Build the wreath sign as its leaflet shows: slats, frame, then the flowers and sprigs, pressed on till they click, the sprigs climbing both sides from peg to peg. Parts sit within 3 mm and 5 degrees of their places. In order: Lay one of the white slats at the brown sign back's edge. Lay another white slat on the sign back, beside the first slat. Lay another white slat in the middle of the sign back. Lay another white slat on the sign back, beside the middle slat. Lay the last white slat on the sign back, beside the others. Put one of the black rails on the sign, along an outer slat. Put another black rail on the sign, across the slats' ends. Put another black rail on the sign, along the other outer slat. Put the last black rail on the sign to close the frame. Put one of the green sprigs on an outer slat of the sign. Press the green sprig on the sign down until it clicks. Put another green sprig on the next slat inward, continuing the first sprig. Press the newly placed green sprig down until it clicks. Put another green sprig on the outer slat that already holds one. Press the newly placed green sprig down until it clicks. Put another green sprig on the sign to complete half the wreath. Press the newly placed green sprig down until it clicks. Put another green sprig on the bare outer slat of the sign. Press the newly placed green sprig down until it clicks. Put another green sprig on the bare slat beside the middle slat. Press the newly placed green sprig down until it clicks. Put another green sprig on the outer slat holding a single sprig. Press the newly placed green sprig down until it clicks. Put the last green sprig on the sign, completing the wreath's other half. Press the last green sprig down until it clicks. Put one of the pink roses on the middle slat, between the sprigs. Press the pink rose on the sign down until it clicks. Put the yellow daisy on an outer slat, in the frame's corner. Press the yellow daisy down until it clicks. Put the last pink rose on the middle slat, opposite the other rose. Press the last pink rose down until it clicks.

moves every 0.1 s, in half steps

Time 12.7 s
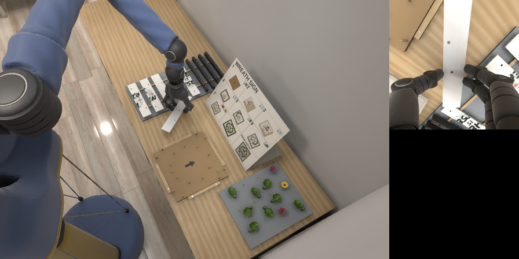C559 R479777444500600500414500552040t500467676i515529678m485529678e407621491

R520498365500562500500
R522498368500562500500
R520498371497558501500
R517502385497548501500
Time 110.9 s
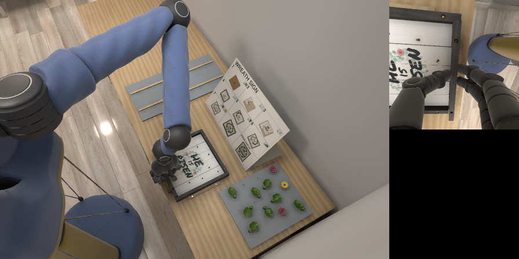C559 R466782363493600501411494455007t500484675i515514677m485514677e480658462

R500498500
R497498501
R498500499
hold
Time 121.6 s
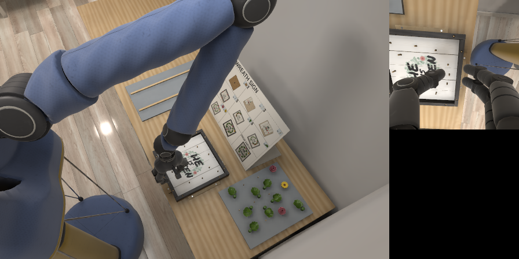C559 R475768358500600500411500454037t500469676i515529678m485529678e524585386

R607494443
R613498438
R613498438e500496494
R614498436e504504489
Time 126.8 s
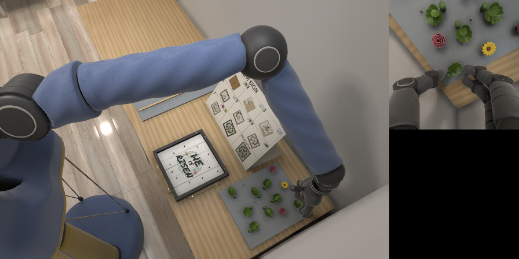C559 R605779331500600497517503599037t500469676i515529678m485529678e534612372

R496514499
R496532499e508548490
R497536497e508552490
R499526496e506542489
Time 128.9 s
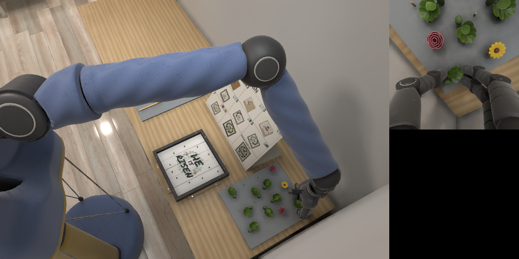C559 R605787331500600497517503599029t500474676i515526678m485525678e535619371

Rt500503499m500498499
Rt500501500i500499500m500499500
Rt500499500i500501500m500501500
Rt500497500i500503500m500503500
hold
Rt500498500
Rm500502500
Rt500499500
hold
R498496499
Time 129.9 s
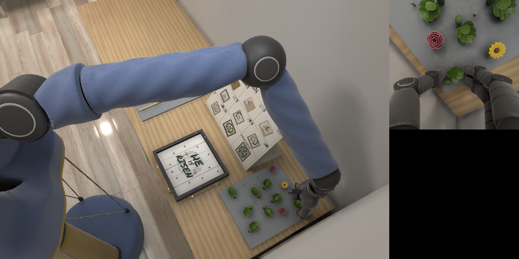C559 R605787331500600497517503599036t500470677i515528678m485529678e535619371

R498494499i500501500
R498498499
R498502499
hold
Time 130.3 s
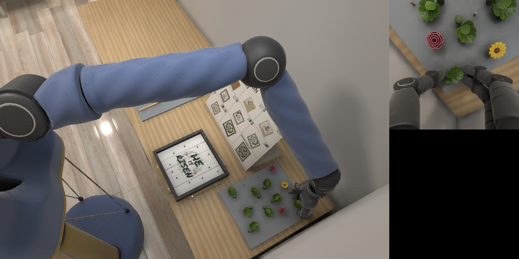C559 R605787331500600497517503599037t500470677i515529678m485529678e535619371

hold
hold
Rt500505500i500494500m500495500
hold
R498498499t500505500m500495500
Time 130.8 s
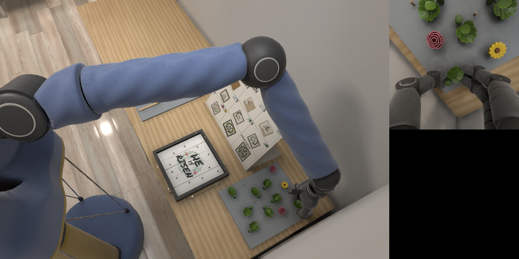C559 R605787331500600497517503599030t500473677i515526679m485525678e535619371

Rt500499500i500499500m500495500
Rt500503499i500497499m500499499
Rt500506498i500495498m500497499
Rt500508498i500494498
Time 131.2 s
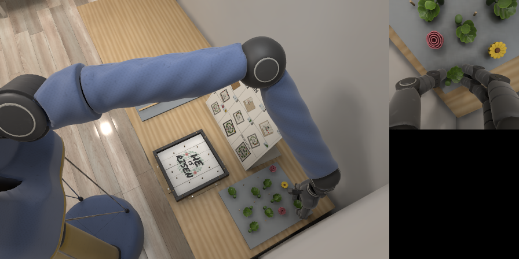C559 R605788331500600497517503599029t500473677i515525678m485524678e535619371

Rm500497499
Rm500496499
Rt500506498
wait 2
R498494499
R498492499
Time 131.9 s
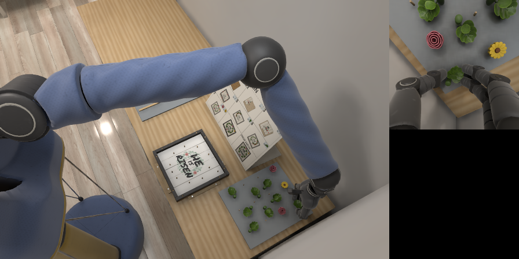C559 R605787331500600497517503599029t500473676i515525678m485524678e535619371

R498486499
R496478499
R493460502500496500500
R485450505500488500500
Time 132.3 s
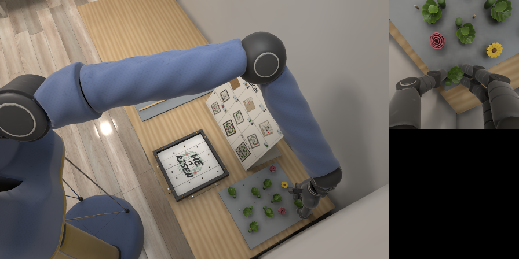C559 R604783331500600497516503599029t500473676i515525678m485524678e534616373

R460460518502462501500
R432478529501436503500
R415490538501420503500
R412494539501414503500
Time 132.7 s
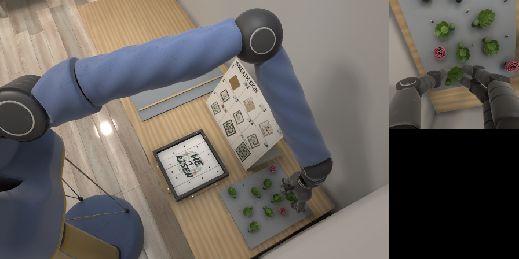C559 R593778337500600498476502597029t500474676i515525678m485524678e531607382

R411498541501412503500
R412498539501414503500
R410498538501414503500
R410498538501414503500
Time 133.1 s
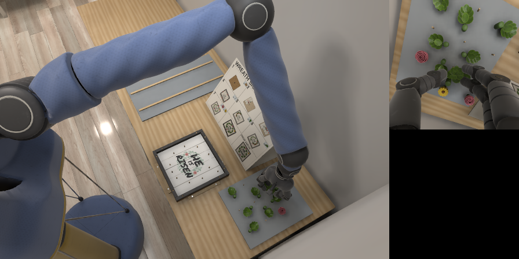C559 R574778345500600499423501564029t500474676i515525678m485524678e527602393

R411498541501412503500
R412498539501412503500
R412498539501414503500
R414496539502414501500e480496544
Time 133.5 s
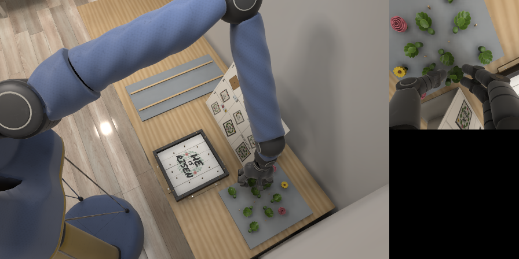C559 R556778354500600499400500505029t500474676i515525678m485524678e522599406

R414496539502414501500e480500544
R415496538501414503500e478500545
R416498538501414503500e477504547
R418498541501412503500e474506548
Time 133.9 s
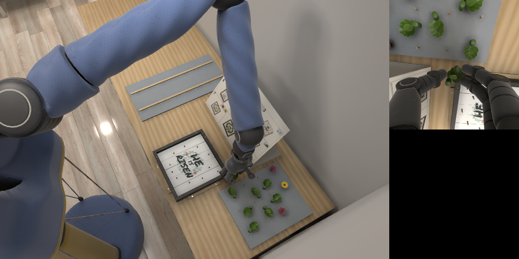C559 R538778362500600500416500445029t500474676i515525678m485524678e516598416

R419498543502412501500e474506550
R419498543502414501500e471506551
R419496541502414501500e469508551
R419498541502414501500e467508552
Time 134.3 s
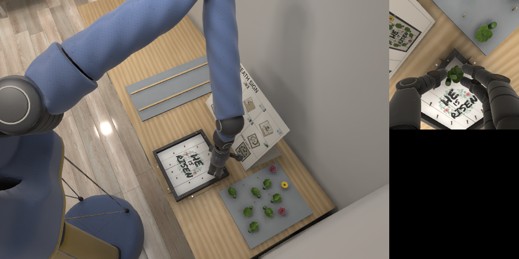C559 R522778372500600500465500406029t500474676i515525678m485524678e509598428

R419498541501414503500e464510553
R421498542501414503500e462510554
R423496543502412501500e460508552
R423496543502414501500e459506551
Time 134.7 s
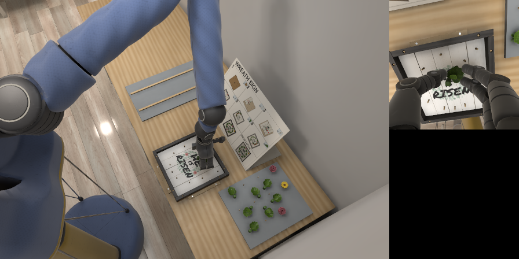C559 R505778381499600501528501404029t500474676i515525678m485524678e500599440

R423498543502414501500e453512555
R423498543502414501500e452510553
R424498541502416501500
R428496540502422501500
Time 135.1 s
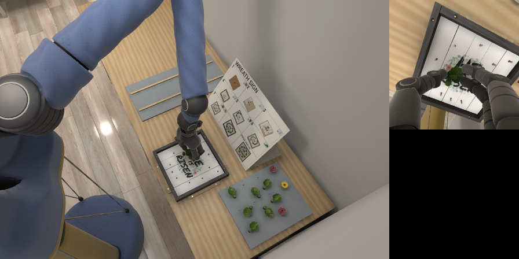C559 R489778391499600501579501439029t500474676i515525678m485524678e489600452

R437498533502432501500
R448500528502444501500e463508532
R464508517501460503500
R480516510501476503500
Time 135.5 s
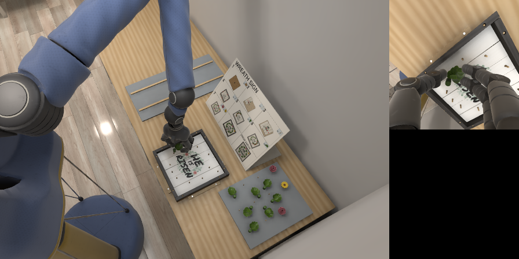C559 R478779397498600501597502476029t500474676i515525678m485524678e480602460

R490512503
hold
hold
R499500496503516499500
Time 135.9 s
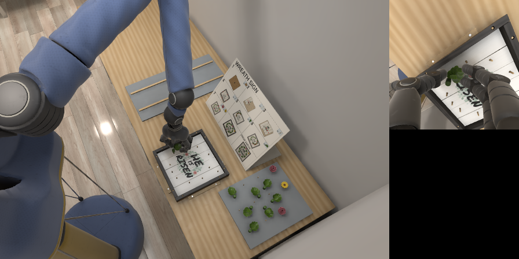C559 R477781398498600501598503480029t500474676i515525678m485524678e480604461

R501502496503528497500
R501504496501522498500
R499506497
R499506497
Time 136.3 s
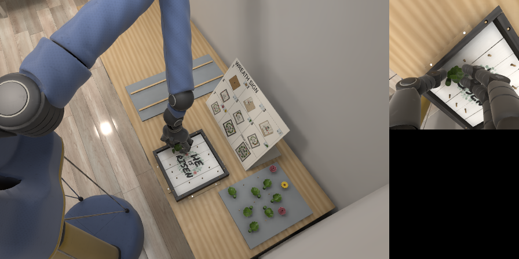C559 R478782397499600502594502467029t500474676i515525678m485524678e481606460

R499504497
R498502499
R498502499
hold
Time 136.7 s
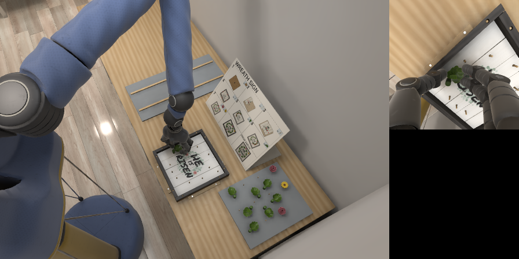C559 R478783398499600502594502467029t500474676i515525678m485524678e482607460

hold
hold
R499500497
hold
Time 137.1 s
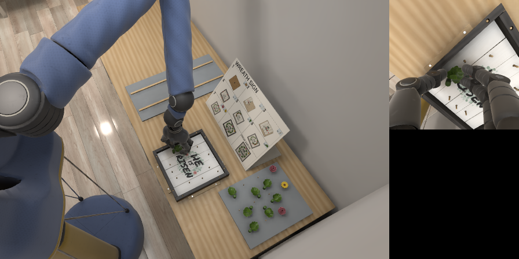C559 R478784397499600502594502467028t500474676i515525678m485524678e482607460

R499502497
hold
hold
hold
Rt500503499i500498499m500498499
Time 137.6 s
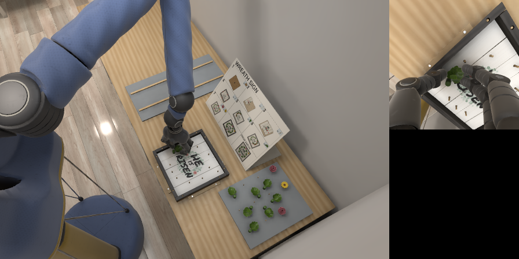C559 R478784397499600502594502467028t500474676i515525678m485524678e482608460

Rt500499500i500499500m500499500
Rt500498500i500501500m500502500
Rt500497500i500502500m500503500
R496500499t500498500
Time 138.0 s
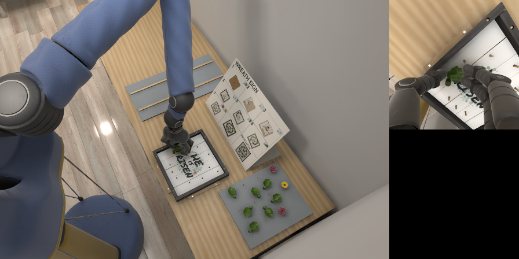C559 R478784397499600502594502467032t500473676i515527678m485526678e482608460

hold
R498492499t500497501
R498484499
R498476499t500497501e500480494
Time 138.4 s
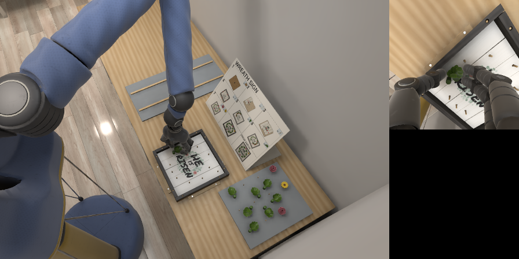C559 R478782397499600502594502467034t500471677i515528678m485527678e481607460

R499474497
R499478497t500500499
Rt500501500m500501500
hold
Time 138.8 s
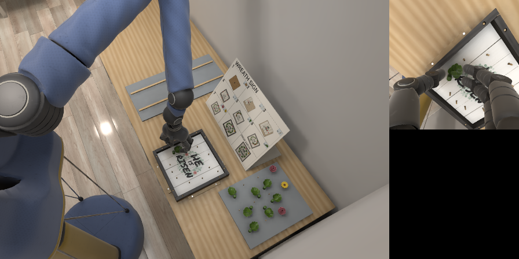C559 R478779397499600502594502467035t500471677i515528678m485528678e481603459

R499498497
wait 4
R499498497
hold
hold
hold
R503498480
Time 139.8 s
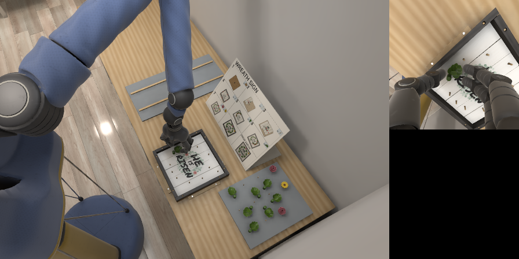C559 R478779397499600502594502467034t500471677i515528678m485528678e481603459

R508498465498500499500
R509502463496500499500
R505506474
R501510485
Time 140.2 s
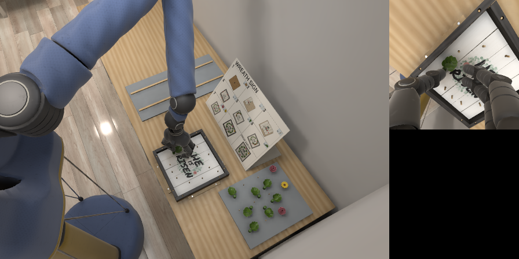C559 R480780391499600500594501467034t500471677i515528678m485528678e484606457

R500512494
R498512499
R500514500t500499500
R501514498499500497500t500498501
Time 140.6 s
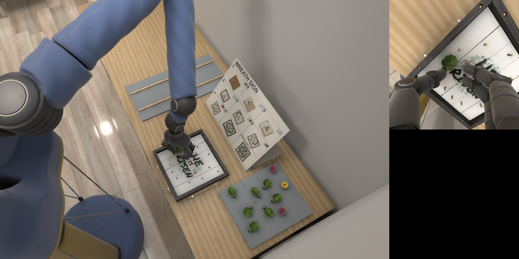C559 R479782391498600500594502467033t500473675i515528678m485528678e486608457

hold
Rt500497502
Rt500496502
R503508497t500495503i500501500m500501500
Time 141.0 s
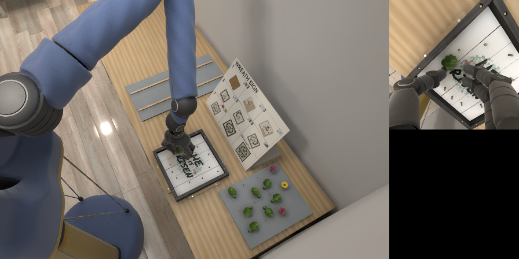C559 R480782391498600501594502467033t500472675i515528678m485528678e486608456

R506488494498504495500t500494503e493494502
R513470488498516495500
R537470468499544497500t500499501
R564480446498572499500t500502499
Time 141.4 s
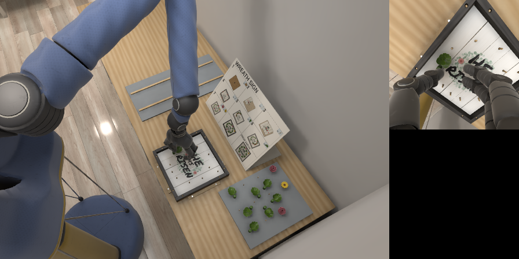C559 R484778388499600500588501453039t500467678i515529678m485529678e488603454

R582494431498588499500e568496433
R587498429498594499500e570498427
R586498431498596499500e563500431
R586496431496596499500e555502435
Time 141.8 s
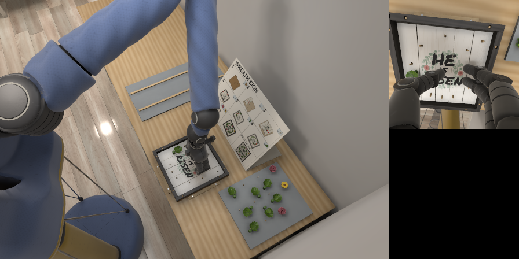C559 R502777374498600499540500408037t500469677i515529678m485529678e502602439

R584496432496596499500e551506435
R584496432497596497500e549506433
R584498432497592497500e547508432
R583498434496588499500
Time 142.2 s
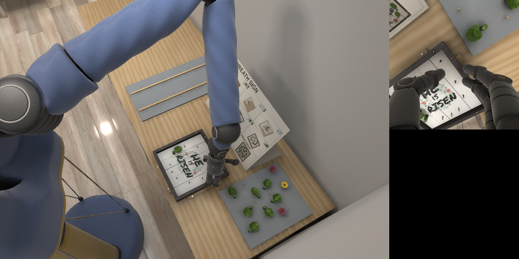C559 R520777360498600498472498404037t500469677i515529678m485529678e512603425

R575500438496574499500
R566504445499556497500
R552506455499532497500
R539508467499512497500
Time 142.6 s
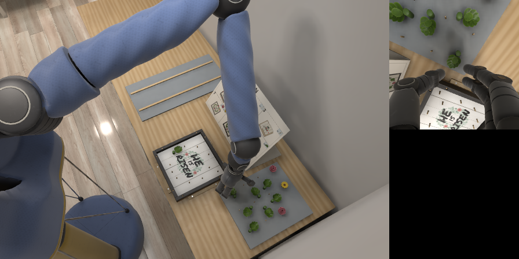C559 R534779348497600498435496424037t500469677i515529678m485529678e519605415

R519504481
hold
R499496497500500500500
hold
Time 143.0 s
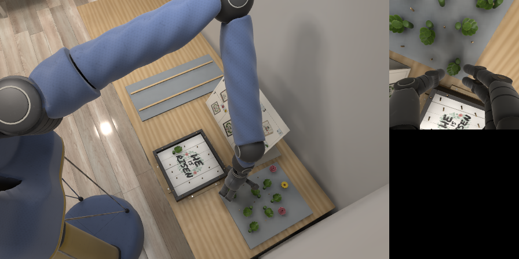C559 R537779346497600497434496425037t500469677i515529678m485529678e520606413

hold
R501518498501502498500e517510476
R501536498501504498500
R501540498
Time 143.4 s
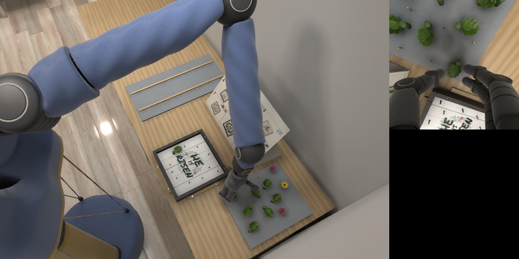C559 R538783346498600498433497426037t500469677i515529678m485529678e522608410

R498530499
R497512501
hold
R498498499500500500500
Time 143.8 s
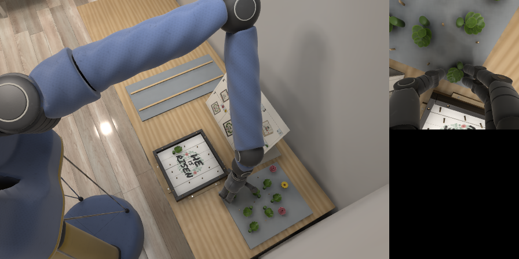C559 R538788347498600498433497426037t500469677i515529678m485529678e523610408

hold
R499498497t500505500i500495500m500496500
Rt500506500i500494500m500495500
Rm500495500
